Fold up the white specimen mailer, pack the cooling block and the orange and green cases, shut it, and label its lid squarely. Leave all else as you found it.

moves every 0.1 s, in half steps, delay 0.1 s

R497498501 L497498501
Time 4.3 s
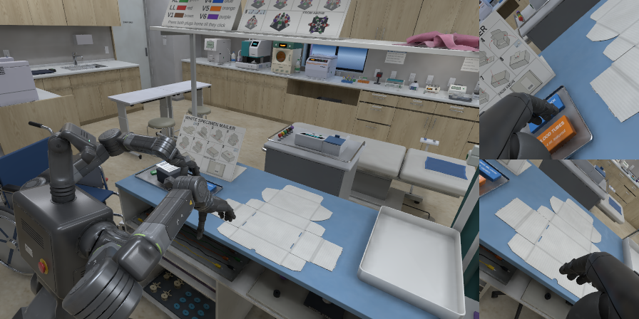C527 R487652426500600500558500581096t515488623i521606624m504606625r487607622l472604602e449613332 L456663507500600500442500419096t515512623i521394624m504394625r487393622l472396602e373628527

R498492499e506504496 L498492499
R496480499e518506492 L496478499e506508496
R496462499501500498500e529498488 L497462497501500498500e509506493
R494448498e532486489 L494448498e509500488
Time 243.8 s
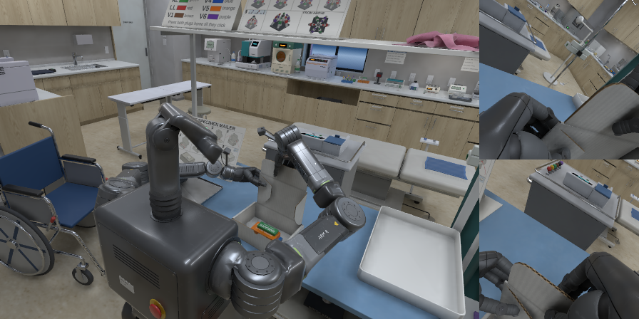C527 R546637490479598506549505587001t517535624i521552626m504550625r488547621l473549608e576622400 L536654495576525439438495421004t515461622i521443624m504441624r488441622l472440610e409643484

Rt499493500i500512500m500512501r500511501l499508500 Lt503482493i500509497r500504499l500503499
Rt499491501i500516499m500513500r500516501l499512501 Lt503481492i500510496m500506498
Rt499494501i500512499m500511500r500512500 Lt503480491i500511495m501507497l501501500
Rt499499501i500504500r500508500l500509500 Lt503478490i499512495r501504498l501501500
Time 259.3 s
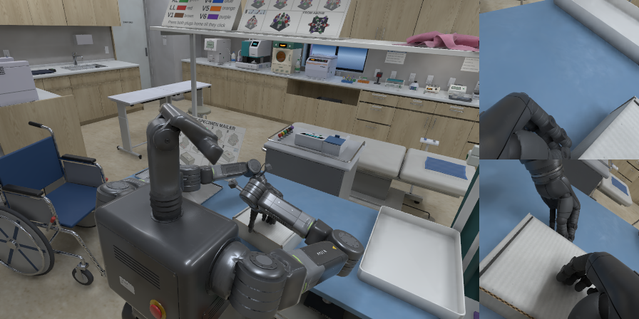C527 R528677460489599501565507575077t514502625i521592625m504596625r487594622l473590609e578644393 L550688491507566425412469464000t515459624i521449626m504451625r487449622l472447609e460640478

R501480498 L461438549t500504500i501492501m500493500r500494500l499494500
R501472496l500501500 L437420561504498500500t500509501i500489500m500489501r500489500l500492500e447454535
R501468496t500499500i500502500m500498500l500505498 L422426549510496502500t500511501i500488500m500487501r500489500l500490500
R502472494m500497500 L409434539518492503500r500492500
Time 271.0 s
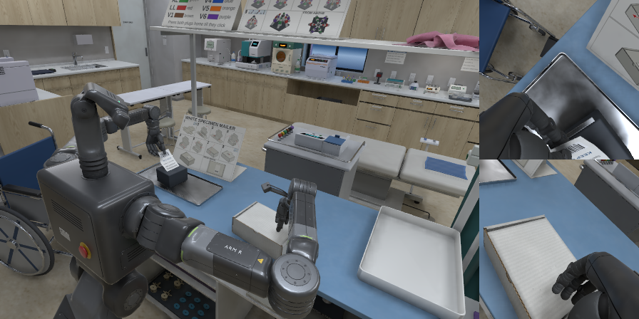C527 R544664444482598495516508598034t515522624i521571625m504572626r488572622l473574609e534623347 L410665584551574457556433452000t514462624i520451625m504448625r487452622l472441609e354616527

L505440493
L505442493
L505452493
hold
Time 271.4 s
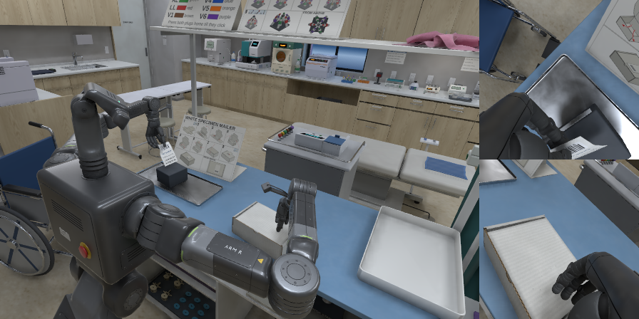C527 R544664444482598495516508598034t515522624i521571625m504572626r488572622l473574609e534623347 L411654583551574457556433452000t514462624i520451625m504448625r487452622l472441609e355611527

hold
hold
R495498496t500503500i500497500m500497500r500497500l500498500 L517498483500528500500
R494498493501500503500t500505500i500495500m500495500r500495500l500495500 L537498465501556498500e523494503
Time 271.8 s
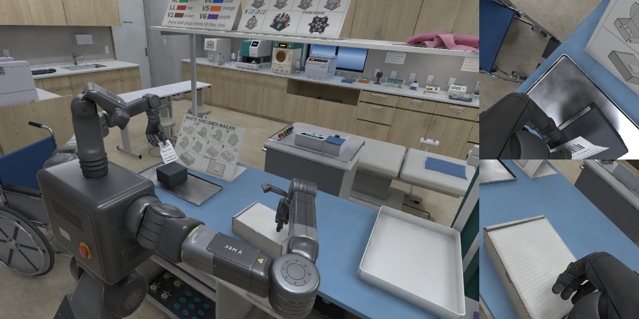C527 R544664444482598495516508598034t515522624i521571625m504572626r488571622l473574609e534623347 L412652582551574456556433451000t514462624i520451625m504448625r487452622l472441609e356610527

R493498491500498504500i500495500m500494500r500495500 L553496454503574499500
R494498489500498504500t500504500i500495500m500494500r500495500l500495500 L553496452503574499500
R494498489500498504500t500504500i500495500m500494500r500495500l500495500 L553498452501574498500
R493498491500500504500i500495500m500494500r500495500l500495500 L554500451500574500500
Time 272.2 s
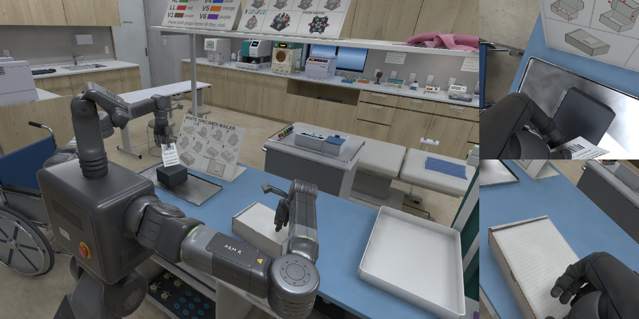C527 R543664442479598495515508599020t515528624i521564625m504563626r488564622l473567609e533621346 L422652572522575437523433429000t514462624i520451625m504448625r487452622l472441609e363610527

R493498491500500504500t500504500i500495500m500494500r500495500l500494500 L554498451501574498500
R491498490t500504500i500495500m500494500r500495500l500494500 L553498448501574498500e541494499
R491498490500498504500t500504500i500494500m500494500r500495500l500494500 L551498447499574497500
R491498490t500504500i500494500m500494499r500495500l500494500 L551498447499574497500t501494498i501498500m500502499
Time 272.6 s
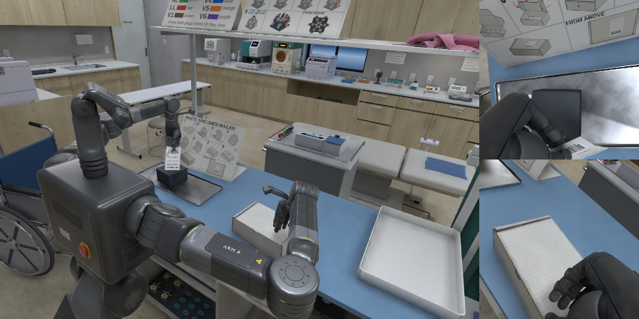C527 R542664441477597495515509599010t515533624i521558626m504556626r487558622l473561609e533621344 L430652564494575434490433426000t514462624i520451625m504448625r487452622l472441609e370609527

R493498491500498504500t500504500i500494499m500495499r500495500l500494500 L553496448499574497500
R493498491500500504500t500504500i500495500r500495500l500495500 L554498446501574498500
R492498493500500504500t500504500 L552498445500574500500
R490498492500500504500t500504500 L548498444498572499500e547494491
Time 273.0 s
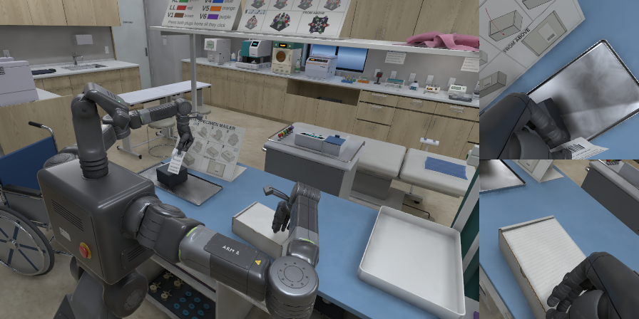C527 R541664439474596495514509599000t515537624i521552626m504551625r487552622l472554610e532620343 L440652555464575444456434440000t515462624i521451625m504448624r487452622l472441609e379609527

R491498490501498503500t500505500e495496491 L548498444498574499500e550492488
R491496490501498503500t500503499i500497499 L548498444499572497500
R490494492501498503500t502515494i499491496m500496498 L549494442499574497500
R488500491500500504500t502519492i499488495m500495498 L545500442498574499500
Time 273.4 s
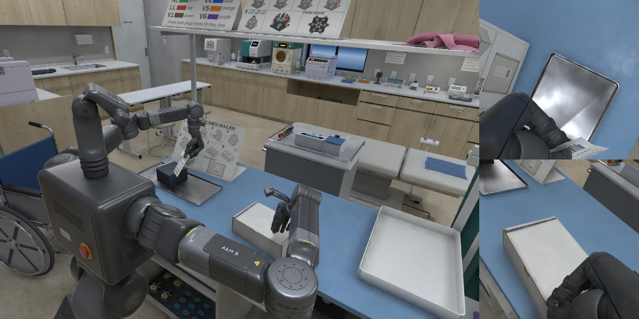C527 R540663438472596495512509599000t515541624i521551626m504551625r487551622l472553610e531619341 L450651545442575468432434468000t515462624i521451625m504448624r487452622l472441609e388608525

R490498492500500504500t501509497i500494498m500497500 L546498443498574499500
R493496491500500504500t501501500i500497499m500500501 L545498442498574499500
R493498491500498504500i500497499 L545498442498572499500e547492480
R491498490500498504500 L542498444498572499500
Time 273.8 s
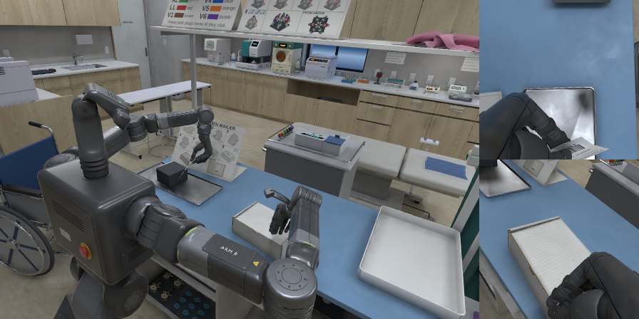C527 R538664436468595495512509599000t515541624i521551626m504549625r487551622l472553610e530618340 L460652534433574503426433510000t515462624i521451625m504448624r487452622l472441609e400608521

R490498492500498504500m500500499 L542498444498574499500
R490498492 L540498443497574501500
R490498492501500503500 L540498443499574502500
R490496492500500504500 L540498443500574500500
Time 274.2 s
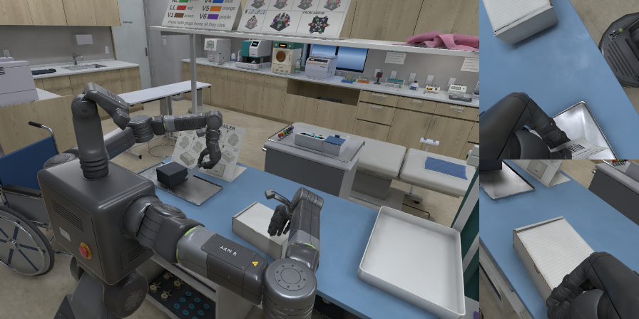C527 R537664434466594495511509599000t515541624i522551626m504550625r487551622l472553610e529617339 L469651524442574533440433544000t515462624i521451625m504448624r487452622l472441609e408608517

R490496492 L540498443498574499500e540494475
R490498492500498504500 L537498446497572501500e538494474
R490498492500498504500 L536496448499572502500e536494474
R493498491 L536496448499574502500e536496474
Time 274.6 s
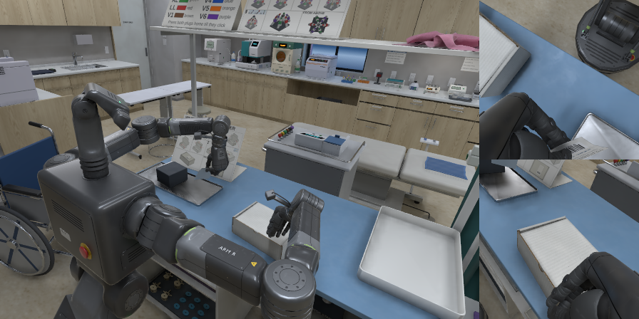C527 R536664433464593495510509599000t515541624i522551626m504550625r487551622l472553610e529616338 L477652516460574554465433566000t515462624i521451625m504448624r487452622l472441609e413607514

R493498491500500504500 L539498446500574500500e535492473
R490498492 L538498448500574500500e528480473
R490496492500498504500 L535496449500574500500e528476473
R490498492501498503500 L535498451499574502500e523484475
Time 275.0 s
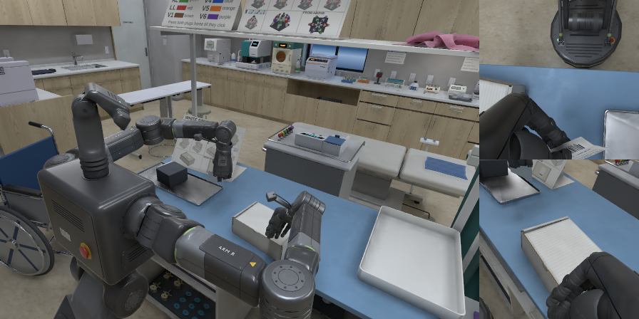C527 R535664431461592495509509599000t515541624i522551626m504550625r487551622l472553610e527615336 L487651505495574567506433574000t515462624i521451625m504448624r487452622l472441609e420604508

R490500492500498504500 L535500451499574502500
R492496493 L536496452499574502500
R492498493500500504500 L536498454499572502500
R492498493500500504500 L535498456499570502500
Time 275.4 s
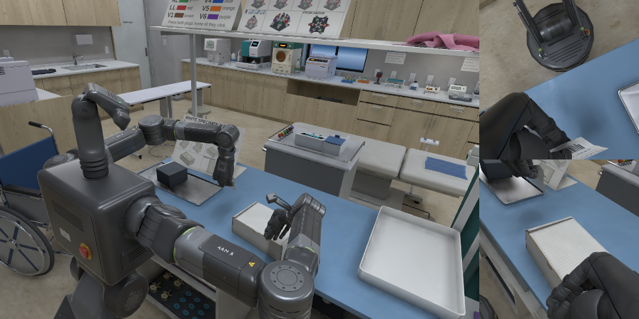C527 R534664429459591495508509599000t515541624i522551626m504550625r487551622l472553610e527614335 L495651497523574563537434565000t515462624i521451625m504448624r487452622l472441609e423604505

R493498495 L522498472500546500500
L509498488
L500498500
L497498501500500500500
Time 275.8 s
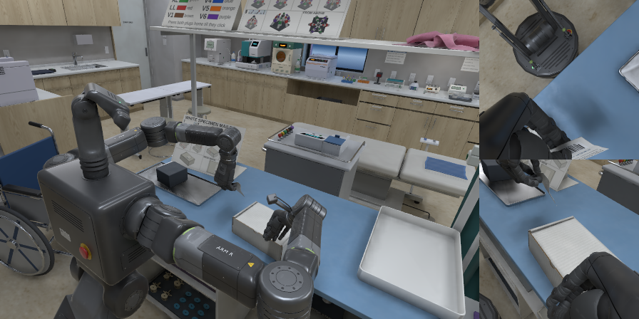C527 R533664428457590495508509599000t515541624i522551626m504550625r487551622l472553610e526614335 L500651492538574555553434552000t515462624i521451625m504448624r487452622l472441609e426604502

hold
hold
hold
B500494500
B500485500
